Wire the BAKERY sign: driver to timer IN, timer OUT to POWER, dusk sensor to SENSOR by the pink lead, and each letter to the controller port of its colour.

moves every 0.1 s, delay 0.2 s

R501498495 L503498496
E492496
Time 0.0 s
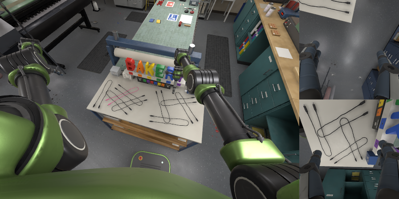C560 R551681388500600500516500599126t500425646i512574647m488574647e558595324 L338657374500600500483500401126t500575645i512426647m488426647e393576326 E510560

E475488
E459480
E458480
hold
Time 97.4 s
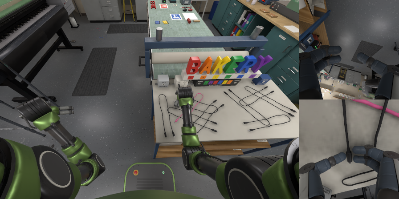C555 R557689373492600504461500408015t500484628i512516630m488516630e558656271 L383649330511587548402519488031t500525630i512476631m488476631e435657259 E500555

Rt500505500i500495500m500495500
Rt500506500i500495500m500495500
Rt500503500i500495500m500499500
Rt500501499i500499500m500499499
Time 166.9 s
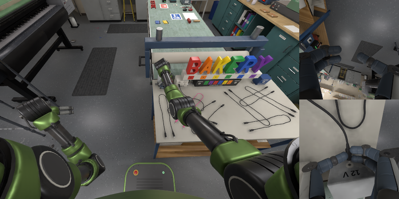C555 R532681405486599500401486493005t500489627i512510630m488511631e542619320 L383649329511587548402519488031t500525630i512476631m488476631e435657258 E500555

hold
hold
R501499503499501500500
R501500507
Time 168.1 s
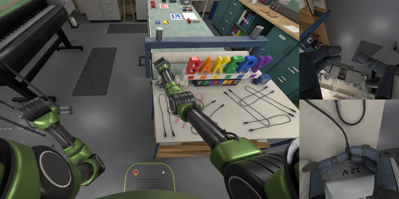C555 R532682408486599499401486494004t500489627i512510630m488510631e541614323 L383649329511587548402519488031t500525630i512476631m488476631e435657259 E500555

hold
R501498497
R501498493
R502499489
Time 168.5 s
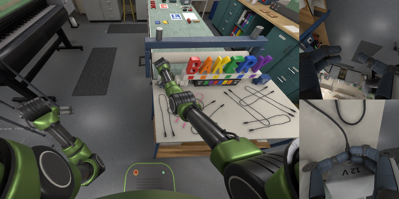C555 R532682408486599499401486494004t500489627i512510630m488510631e541614324 L383649329511587548402519488031t500525630i512476631m488476631e435657259 E500555

R502499487
R501499489t500505499i500497500m500494497
hold
R501499496
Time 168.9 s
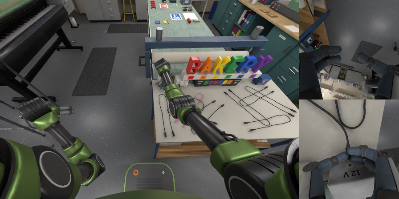C555 R532682405486599500401486494000t500490627i512505627m488510630e542618321 L383649329511587548402519488031t500525630i512476631m488476631e435657259 E500555

Rt500506497i500499500m500492496
Rm500491496
Ri500499500
Ri500499500
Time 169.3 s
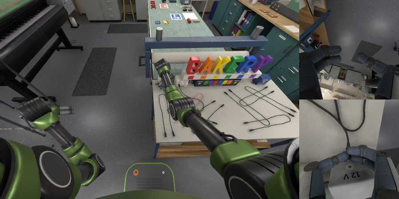C555 R532682404486599500401486494000t500491629i512504628m488510631e542620319 L383649329511587548402519488031t500525630i512476631m488476631e435657259 E500555

Rt500506497
Ri500499500
R501499498
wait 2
Rm500490495
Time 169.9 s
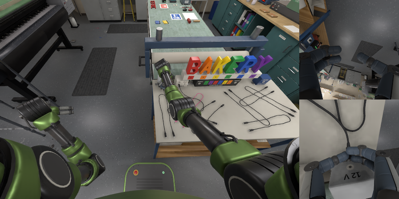C555 R532682404486599499401486494000t500491629i512503628m488510632e542620319 L383649329511587548402519488031t500525630i512476631m488476631e435657259 E500555

hold
hold
R507501495501497499500
R514502491502494497500
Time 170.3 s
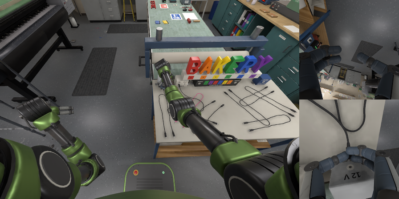C555 R532682404486599499401486494000t500491629i512503628m488510632e542621319 L383649329511587548402519488031t500525630i512476631m488476631e435657259 E500555

R520504487502492496500
R523504486503491495500
R524504485503490495500
R524504485504490495500
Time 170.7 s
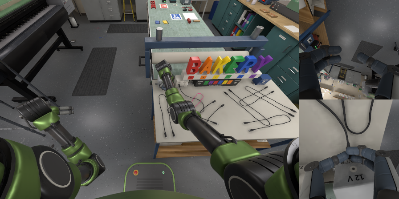C555 R535682402489599500401489489000t500491629i512503628m488510632e544625316 L383649329511587548402519488031t500525630i512476631m488476631e435657259 E500555

R524504485504489495500i500499500m500489494
R523505486503490495500
R519507488502492495500
R514508491502494497500
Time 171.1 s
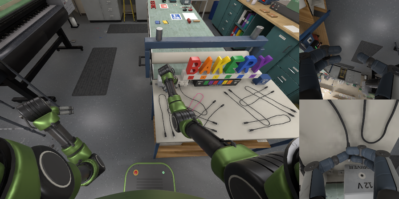C555 R542684398494600503403494478000t500491629i512503628m488510632e546634308 L383649329511587548402519488031t500525630i512476631m488476631e435657259 E500555

R508509495
R504509497501498499500t500505497m500492495
R502506499t500499501i500503501m500502501
Rt500492502i500508502m500510503
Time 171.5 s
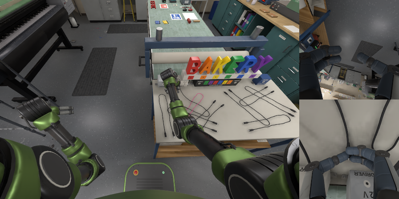C555 R548687395497600505404499471000t500493628i512502628m488504629e548639303 L383649329511587548402519488031t500525630i512476631m488476631e435657259 E500555

Rt500485502i500516502m500518503
Rt500487501i500515501m500520502
R500502499i500511501m500518502
Rm500514502
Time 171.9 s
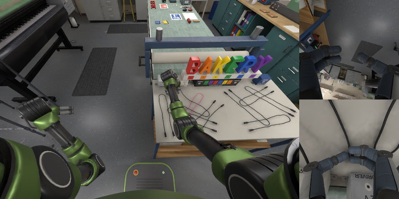C555 R548688396498600505405500470005t500487629i512509630m488509629e549639303 L383649330511587548402519488031t500525630i512476631m488476631e435657259 E500555

Rm500507502
Rm500497500
Rm500494500
Rm500494500
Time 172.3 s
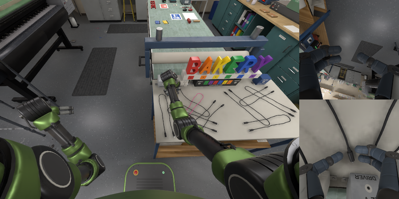C555 R548688395498600505405500470027t500479629i512520630m488527631e549639302 L383649329511587548402519488031t500525630i512476631m488476631e435657259 E500555

hold
R501499499m500498500
hold
hold
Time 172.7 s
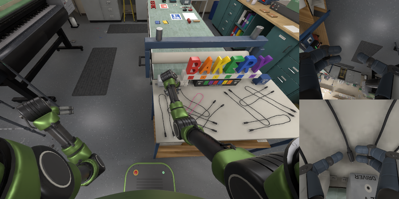C555 R548688395498600505405500470024t500479629i512520631m488520631e548639302 L383649329511587548402519488031t500525630i512476631m488476631e435657259 E500555

R501497499t500496500i500504500m500504500
R501494499
R501486499
R500479499
R500480499
hold
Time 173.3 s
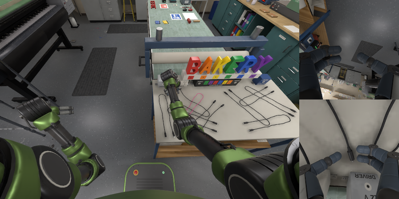C555 R548687395498600505405500470031t500475629i512523631m488524631e549639302 L383649329511587548402519488031t500525630i512476631m488476631e435657259 E500555

hold
hold
hold
R501499499
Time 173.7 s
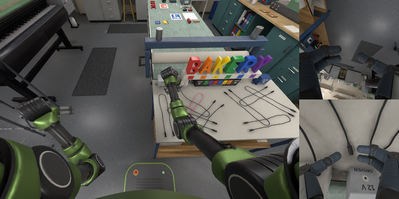C555 R548682395498600505405500470032t500475629i512524631m488524631e548639303 L383649329511587548402519488031t500525630i512476631m488476631e435657259 E500555

R501500499500499500500t500504500i500496500m500495500
R500503500500495500500t500505500i500495500
R499508500501490500500t500505500i500495500m500495500
R499513501501487500500t500502499i500499499m500499499
R499516500501487500500t500505497i500496498m500496498
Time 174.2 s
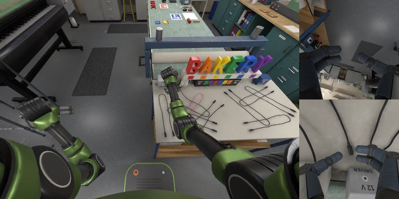C555 R548683395498600505405500468025t500478629i512520631m488520631e548639303 L383649329511587548402519488031t500525630i512476631m488476631e435657259 E500555

R499516500t500502499i500498499m500498499
R500514499500495500500t500505498i500496499m500495499
R500511499t500508497i500494498m500494498
R501509498t500498502i500501501m500501501
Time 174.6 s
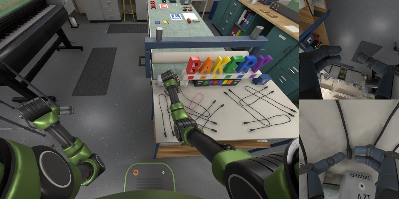C555 R547687396497600505410500456018t500482628i512517629m488517629e549641301 L383649329511587548402519488031t500525630i512476631m488476631e435657259 E500555

R501507498
R501506498
R501506497i500502501
R501508497t500495502
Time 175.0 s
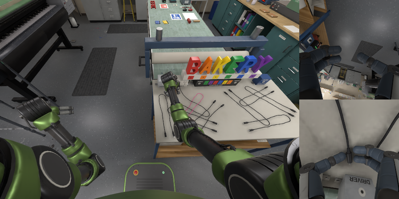C555 R547690396497600505411500455015t500484627i512517630m488517630e549641300 L383649329511587548402519488031t500525630i512476631m488476631e435657259 E500555

Rt500495503
Rt500494504i500502502
Ri500503503
Rt500493505
Ri500504503
Rt500492505
Rt500492506i500505504
Rt500491506
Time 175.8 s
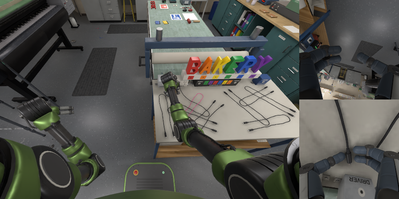C555 R547690396498600506411501455017t500483627i512516629m488518630e549641301 L383649330511587548402519488031t500525630i512476631m488476631e436657260 E500555

Rt500498505i500499503m500496501
Rt500502502i500496501m500495500
Rt500503502
Rt500504501i500495500m500495500
Rt500503501i500496500m500495500
Rt500503502i500496501m500498500
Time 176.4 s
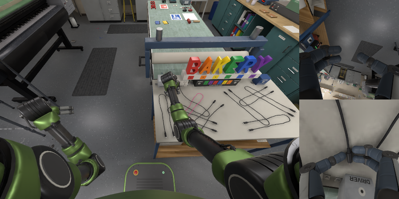C555 R547690397498600506411501455011t500485628i512514630m488514631e549641301 L383649330511587548402519488031t500525630i512476631m488476631e435657260 E500555

Rt500498502i500501501
Rt500501500i500499500m500498499
Rt500504498i500497498m500495497
Rt500506498i500496499m500494497
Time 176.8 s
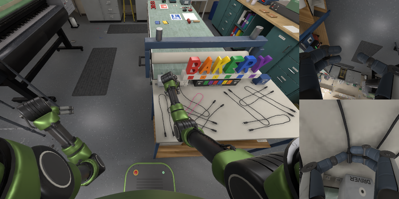C555 R547690396498600506411501455006t500488628i512511630m488512631e549641301 L383649330511587548402519488031t500525630i512476631m488476631e435657260 E500555

Ri500496499
hold
hold
hold
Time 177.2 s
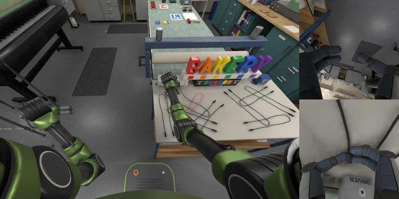C555 R547690396498600506411500455005t500489627i512510629m488511630e549641301 L383649330511587548402519488031t500525630i512476631m488476631e435657259 E500555

R500504497t500504499i500497499
R500500497t500503500i500498500m500496499
R500495497
R500488497500501501500t500502500
R495479496500505502500
R488472495499511504500
R474473494497520507500
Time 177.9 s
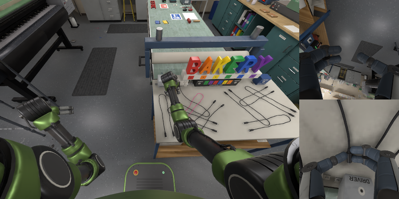C555 R547688395497600505410500456006t500488628i512511630m488511631e549641300 L383649329511587548402519488031t500525630i512476631m488476631e435657259 E500555

R463478495496527509500i500498499m500497498
R463489500495527509500
R471499505496522508500
R483503505497514505500
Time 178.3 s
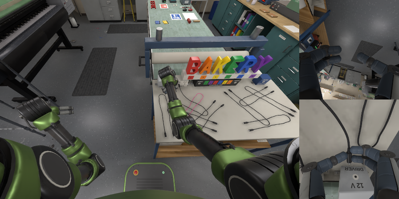C555 R539681394491600504403492475006t500488628i512510630m488511631e547638303 L383649329511587548402519488031t500525630i512476631m488476631e435657259 E500555

hold
hold
hold
hold
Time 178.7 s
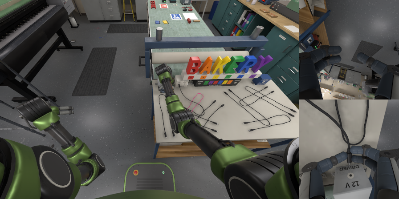C555 R533681395486599503401486491006t500488628i512510630m488511631e544633308 L383649329511587548402519488031t500525630i512476631m488476631e435657259 E500555

hold
hold
hold
R501500500
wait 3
R500499509501499500500
R500499518501498500500
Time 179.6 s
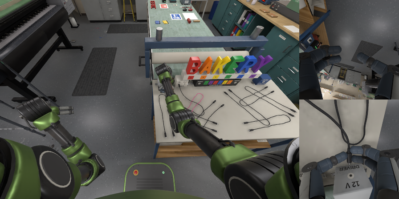C555 R533682395486599503401486492006t500488628i512510630m488511631e544633309 L383649329511587548402519488031t500525630i512476631m488476631e435657259 E500555

R499498524
R500499523500498500500
R500499519
R500499514
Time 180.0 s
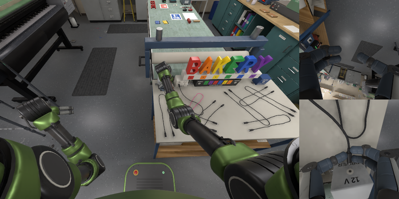C555 R532682401486599503401486490006t500488628i512510630m488511631e543629312 L383649329511587548402519488031t500525630i512476631m488476631e435657259 E500555

R500499509
R500499507
R500499505
R500499505
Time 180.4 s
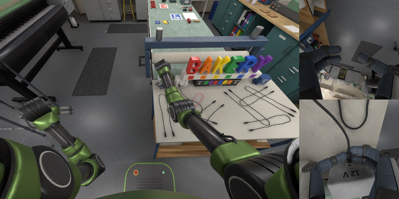C555 R532682406486599502402486489006t500488628i512510630m488511631e542623318 L383649329511587548402519488031t500525630i512476631m488476631e435657259 E500555

hold
R501499503
hold
hold
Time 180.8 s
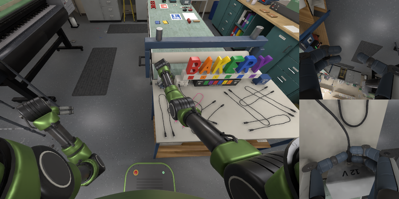C555 R532682407486599502402486489005t500488628i512510630m488511631e542620320 L383649329511587548402519488031t500525630i512476631m488476631e435657259 E500555

hold
Rt500501500
Rt500503499i500496498m500495498
Rt500510494i500491495m500490495
Rt500517487i500485491m500484491
Rt500519485i500483489m500483489
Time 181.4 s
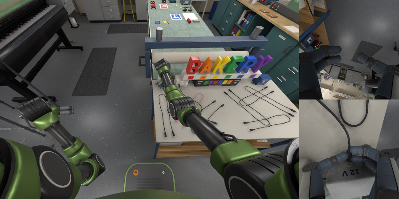C555 R532682407486599502402486489005t500489628i512510630m488511631e542620320 L383649330511587548402519488031t500525630i512476631m488476631e435657259 E500555

Ri500482488m500482489
Rt500517487
hold
Rm500482488
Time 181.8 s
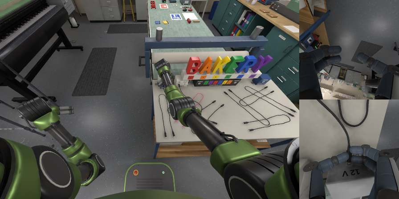C555 R532682407486599502402486489002t500491627i512510630m488510630e542620320 L383649330511587548402519488031t500525630i512476631m488476631e435657259 E500555

hold
hold
R501497503
R501496504
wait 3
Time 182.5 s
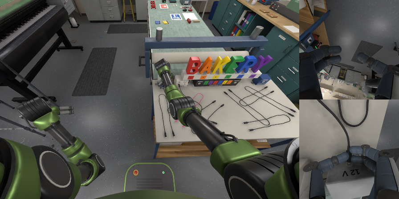C555 R532682407486599502402486489002t500491627i512510631m488510631e542620320 L383649330511587548402519488031t500525630i512476631m488476631e435657259 E500555

R501496505
R501496506
Rt500517488i500482486
R501495506
Rt500518486i500483488
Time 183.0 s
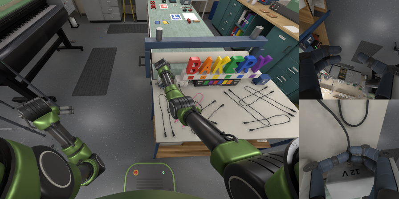C555 R532682408486599502402486489002t500491627i512510631m488510631e542619321 L383649330511587548402519488031t500525630i512476631m488476631e435657259 E500555

hold
hold
R501495507
R501495508
hold
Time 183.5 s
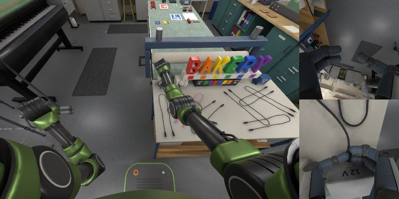C555 R532682408486599502402486489002t500491627i512510631m488510631e542619321 L383649330511587548402519488031t500525630i512476631m488476631e435657260 E500555

hold
hold
hold
R501494509497500501500
